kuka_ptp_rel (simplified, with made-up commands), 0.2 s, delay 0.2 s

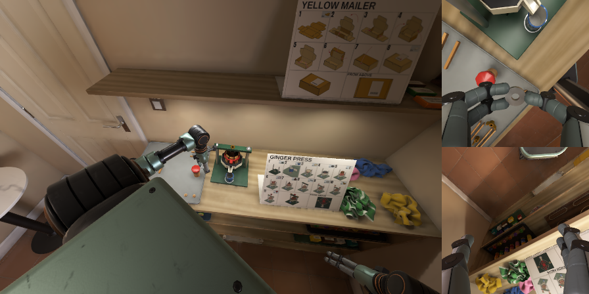R joints -8 10 119 9 -96 -85, 421 -269 1036, 25 0 -97, 0 100 0, 126, tips 0 -75 146, 12 74 147, -12 74 147. L joints -6 45 106 45 -95 80, 391 424 1036, 0 0 -100, -36 -93 0, 19, tips 0 20 129, 12 -16 130, -12 -15 130. Torso joints 945. Base. Head 41 48. Camera 111 53 1705, 50 44 -74, 66 -75 0

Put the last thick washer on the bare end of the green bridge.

L: PTP_REL {A1 8.33, A2 -3.55, A3 -6.10, A4 -3.64, A5 -3.99, A6 -12.14}
L: GRIP(4.3)
